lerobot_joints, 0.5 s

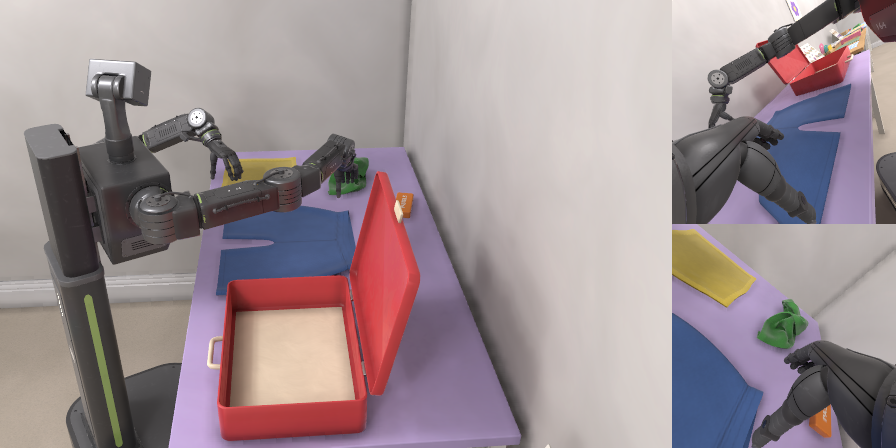R joints 91 9 -92 44 101 -54 -15, 692 -8 112, 0 0 -100, 68 73 0, 81, tips 13 -10 103, 18 89 104, 3 90 105, -11 90 102, -24 88 86. L joints 20 62 -8 116 113 -78 -33, 399 225 123, -12 -32 -94, -34 90 -26, 81, tips 13 10 103, 18 -89 104, 3 -90 105, -11 -90 102, -24 -88 86. Torso joints 583. Base. Camera -305 -1621 1097, 45 74 -51, 86 -52 0
{"right_j1.pos": 91.5, "right_j2.pos": 9.4, "right_j3.pos": -91.9, "right_j4.pos": 44.5, "right_j5.pos": 100.9, "right_j6.pos": -53.7, "right_j7.pos": -15.2, "right_grip.pos": 100, "right_thumb_x.pos": 12.7, "right_thumb_y.pos": -10.4, "right_thumb_z.pos": 103.3, "right_index_x.pos": 17.7, "right_index_y.pos": 89.0, "right_index_z.pos": 104.3, "right_middle_x.pos": 3.3, "right_middle_y.pos": 89.6, "right_middle_z.pos": 105.3, "right_ring_x.pos": -10.5, "right_ring_y.pos": 89.9, "right_ring_z.pos": 102.2, "right_little_x.pos": -23.7, "right_little_y.pos": 87.9, "right_little_z.pos": 85.7, "left_j1.pos": 19.6, "left_j2.pos": 62.3, "left_j3.pos": -7.6, "left_j4.pos": 116.4, "left_j5.pos": 112.6, "left_j6.pos": -77.7, "left_j7.pos": -32.9, "left_grip.pos": 100, "left_thumb_x.pos": 12.6, "left_thumb_y.pos": 10.4, "left_thumb_z.pos": 103.3, "left_index_x.pos": 17.7, "left_index_y.pos": -89.0, "left_index_z.pos": 104.2, "left_middle_x.pos": 3.4, "left_middle_y.pos": -89.5, "left_middle_z.pos": 105.2, "left_ring_x.pos": -10.5, "left_ring_y.pos": -90.1, "left_ring_z.pos": 102.1, "left_little_x.pos": -23.7, "left_little_y.pos": -87.9, "left_little_z.pos": 85.7, "t1.pos": 583.4, "forward.pos": 0.0, "left.pos": 0.0, "turn_left.pos": 0.0}

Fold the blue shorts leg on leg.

{"right_j1.pos": 91.5, "right_j2.pos": 9.4, "right_j3.pos": -91.9, "right_j4.pos": 44.6, "right_j5.pos": 101.0, "right_j6.pos": -53.8, "right_j7.pos": -15.1, "right_grip.pos": 100, "right_thumb_x.pos": 12.5, "right_thumb_y.pos": -10.3, "right_thumb_z.pos": 103.3, "right_index_x.pos": 17.8, "right_index_y.pos": 89.0, "right_index_z.pos": 104.3, "right_middle_x.pos": 3.3, "right_middle_y.pos": 89.6, "right_middle_z.pos": 105.3, "right_ring_x.pos": -10.6, "right_ring_y.pos": 89.9, "right_ring_z.pos": 102.2, "right_little_x.pos": -23.7, "right_little_y.pos": 87.8, "right_little_z.pos": 85.8, "left_j1.pos": 53.6, "left_j2.pos": 59.8, "left_j3.pos": -47.6, "left_j4.pos": 109.6, "left_j5.pos": 120.5, "left_j6.pos": -78.3, "left_j7.pos": -53.4, "left_grip.pos": 100, "left_thumb_x.pos": 12.6, "left_thumb_y.pos": 10.4, "left_thumb_z.pos": 103.3, "left_index_x.pos": 17.7, "left_index_y.pos": -89.0, "left_index_z.pos": 104.2, "left_middle_x.pos": 3.4, "left_middle_y.pos": -89.5, "left_middle_z.pos": 105.2, "left_ring_x.pos": -10.5, "left_ring_y.pos": -90.1, "left_ring_z.pos": 102.1, "left_little_x.pos": -23.7, "left_little_y.pos": -87.9, "left_little_z.pos": 85.7, "t1.pos": 583.1, "forward.pos": 0.1, "left.pos": 0.0, "turn_left.pos": 0.0}
